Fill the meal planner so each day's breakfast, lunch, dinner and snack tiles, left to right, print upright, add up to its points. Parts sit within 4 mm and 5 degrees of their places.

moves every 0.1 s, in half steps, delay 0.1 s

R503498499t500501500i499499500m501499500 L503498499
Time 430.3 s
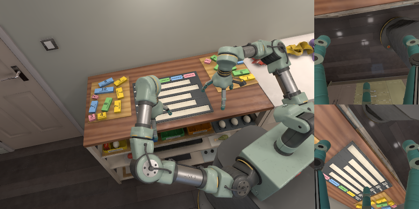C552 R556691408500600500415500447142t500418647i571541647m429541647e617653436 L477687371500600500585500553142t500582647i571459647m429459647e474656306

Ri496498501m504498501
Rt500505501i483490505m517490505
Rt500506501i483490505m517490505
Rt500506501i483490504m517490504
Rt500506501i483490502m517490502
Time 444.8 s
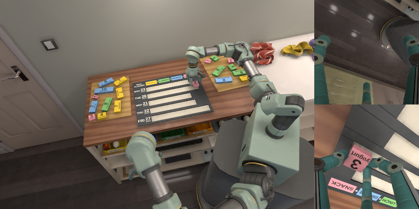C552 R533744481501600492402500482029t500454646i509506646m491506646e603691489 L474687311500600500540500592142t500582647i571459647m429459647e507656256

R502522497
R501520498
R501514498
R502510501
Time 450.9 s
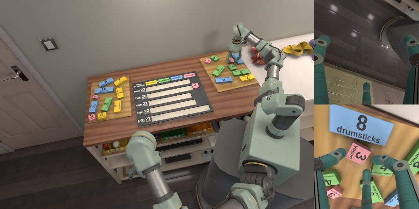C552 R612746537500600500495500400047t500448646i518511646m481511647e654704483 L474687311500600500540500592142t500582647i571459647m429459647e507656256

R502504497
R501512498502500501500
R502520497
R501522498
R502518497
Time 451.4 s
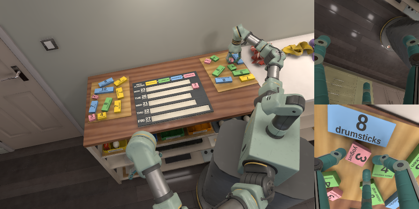C552 R611748537500600500496500400047t500448646i518511646m481511647e654704483 L474687311500600500540500592142t500582647i571459647m429459647e507656256

R501512498
hold
hold
hold
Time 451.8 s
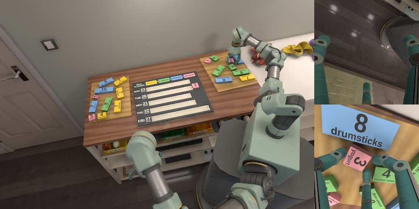C552 R612751537500600500495500400047t500448646i518511646m481511647e655705482 L474687311500600500540500592142t500582647i571459647m429459647e507656256

Rt500505500i493495500m508496500
hold
Ri493496500m507496500
Rt500504500i494496499
Rt500506500i492495498m505496499
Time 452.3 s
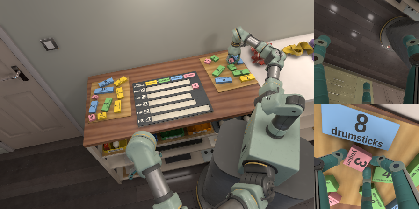C552 R612751537500600500495500400037t500451646i513508647m488508647e655705482 L474687311500600500540500592142t500582647i571459647m429459647e507656256

Rt500508500i491494497m506495498
Rt500510500i491492496m507494497
Rt500512500i492491496m506494497
Rt500513499i494490495m505494496
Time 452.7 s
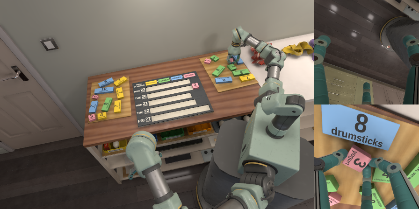C552 R612751537500600500495500400032t500451647i509507647m490506647e655705482 L474687311500600500540500592142t500582647i571459647m429459647e507656256

hold
hold
hold
R502488497
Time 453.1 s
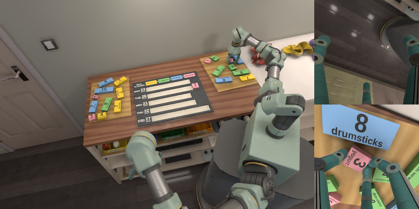C552 R612751537500600500495500400031t500451648i508507647m491506647e655705482 L474687311500600500540500592142t500582647i571459647m429459647e507656256

R502478497
R500466496500498500500
R497460493500494500500
R488460485500484500500
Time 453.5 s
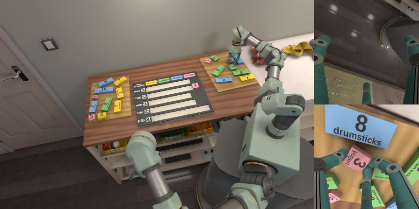C552 R612749537500600500496500400031t500451648i508507647m491506647e655704483 L474687311500600500540500592142t500582647i571459647m429459647e507656256

R478464475498474499500
R465470462498458499500
R453476450498446499500
R444484442498436499500
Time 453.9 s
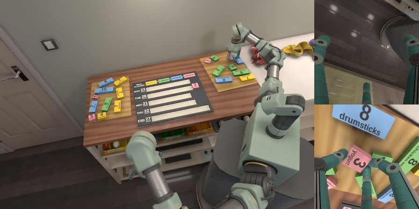C552 R608742533500600500512500401031t500451648i508507647m491506647e653703483 L474687311500600500540500592142t500582647i571459647m429459647e507656256

R442490438497432501500
R441494436497428501500
R441496436497428501500
R440496437498428499500
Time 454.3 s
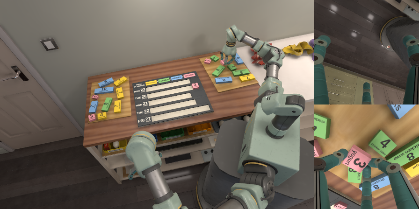C552 R597740522501600499553498415031t500451648i508507647m491506647e652702484 L474687311500600500540500592142t500582647i571459647m429459647e507656256

R440496437498430499500
R440496437498430499500
R439498435498430499500
R441498436498430499500
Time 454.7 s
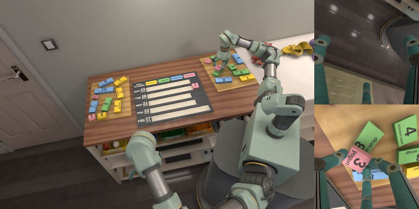C552 R585740510503600499586497448031t500451648i508507647m491506647e647700486 L474687311500600500540500592142t500582647i571459647m429459647e507656256

R441496436498428499500
R440496437498428499500e452482510
R440496437500430500500e446480511
R440496437500430500500e444478510
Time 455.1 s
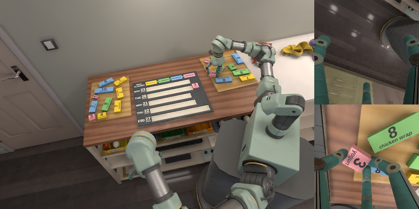C552 R574741499504600500600496493031t500451648i508507647m491506647e639698488 L474687311500600500540500592142t500582647i571459647m429459647e507656256

R441496436500430500500e438478509
R441496436498430499500
R440496437500430500500
R440498437501428498500
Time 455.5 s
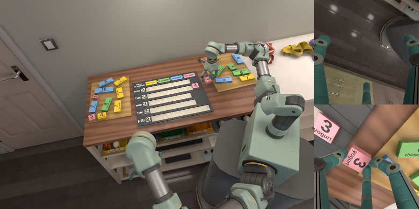C552 R562740487505600502592495539031t500451648i508507647m491506647e628694490 L474687311500600500540500592142t500582647i571459647m429459647e507656256

R440498437501428498500
R440498437500428500500
R441496436500430500500
R443498437500430500500
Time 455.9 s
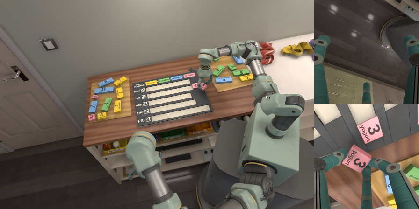C552 R550741475505600505564493577031t500451648i508507647m491506647e615690490 L473687311500600500540500592142t500582647i571459647m429459647e507656256

R443500437500430500500
R442506438502430501500
R442508438502430501500
R449510445502438501500
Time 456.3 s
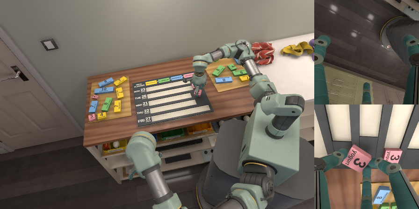C552 R539741463502600507523493597031t500451648i508507647m491506647e601687489 L474687311500600500540500592142t500582647i571459647m429459647e507656256

R457508455500448500500
R471506468500462500500
R482504480500476500500
R493502489499488502500
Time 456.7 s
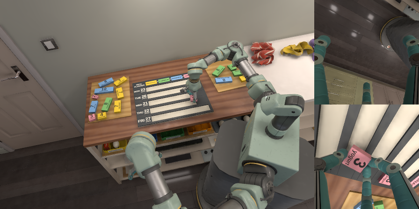C552 R530743455500600508490492599031t500451648i508507647m491506647e590686486 L473687311500600500540500592142t500582647i571459647m429459647e507656256

hold
hold
hold
hold
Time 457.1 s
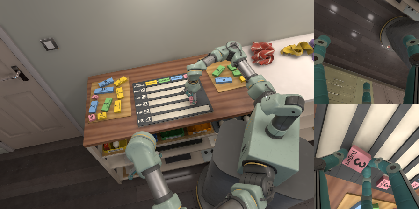C552 R529744453499600508482492598031t500451648i508507647m491506647e589686486 L474687311500600500540500592142t500582647i571459647m429459647e507656256

hold
R503498502
hold
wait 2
R498502499496492502500
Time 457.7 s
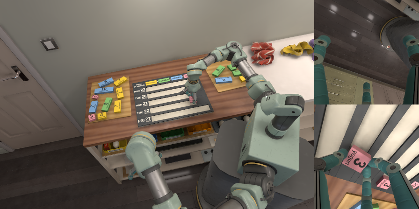C552 R529744454499600508482492598031t500451648i508507647m491506647e590686486 L474687311500600500540500592142t500582647i571459647m429459647e507656256

R496508500492484502500
R497510501492484502500
R499510502
R500512500
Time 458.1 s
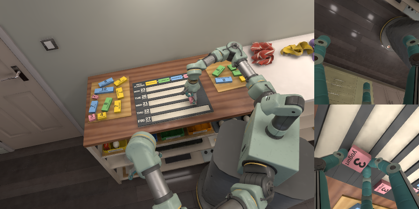C552 R528745454497600503474496597031t500451648i508507647m491506647e591688486 L473687311500600500540500592142t500582647i571459647m429459647e507656256

R503514499
R503514499
R503510499
R502506497
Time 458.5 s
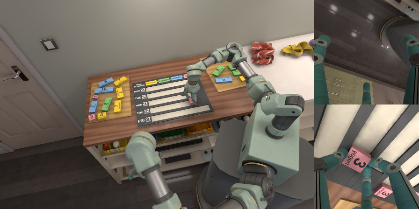C552 R528748454497600503474496596031t500451648i508507647m491506647e591689487 L473687311500600500540500592142t500582647i571459647m429459647e507656256

R503502495
R502502497496500500500
R503502499493500500500
R503504502491500499500
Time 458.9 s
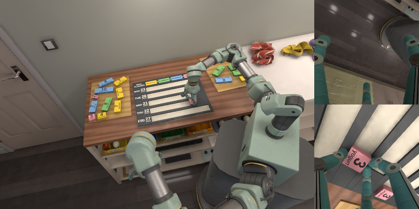C552 R528750453497600502474498596031t500452648i508507647m491506647e591690487 L473687311500600500540500592142t500582647i571459647m429459647e507656256

R503504502
R503502502
hold
hold
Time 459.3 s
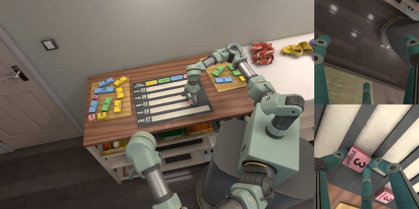C552 R528751454498600499474501597031t500451648i508507647m491506647e592691487 L474687311500600500540500592142t500582647i571459647m429459647e507656256

hold
Rt500490499i507504499m493504499
Rt500485499
Rt500482498m493504499
Rt500494500i509505501m493504501
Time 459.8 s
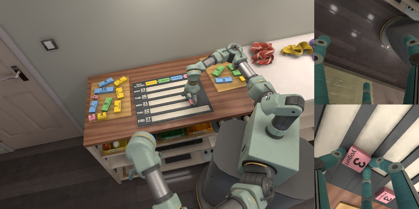C552 R528751454498600499474501596036t500448647i510508646m489507646e592692487 L474687311500600500540500592142t500582647i571459647m429459647e507656256

Rt500506500i505502501m496502501
Rt500511500i503500500m498501501
Rt500509500
hold
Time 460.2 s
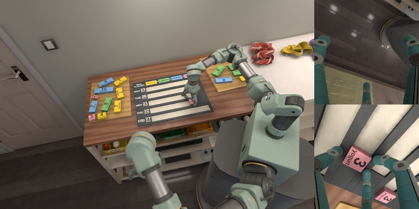C552 R528751454498600499474501596051t500443647i518512647m482511646e592691487 L474687311500600500540500592142t500582647i571459647m429459647e507656256

hold
Rt500501500
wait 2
R501490498
R503482499
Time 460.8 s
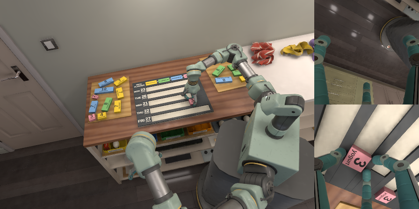C552 R528750454498600499474501596048t500447647i518511646m482511646e592691487 L474687311500600500540500592142t500582647i571459647m429459647e507656256

R505472503500502500500
R512468507
R530466521500504500500
R549470535500504500500
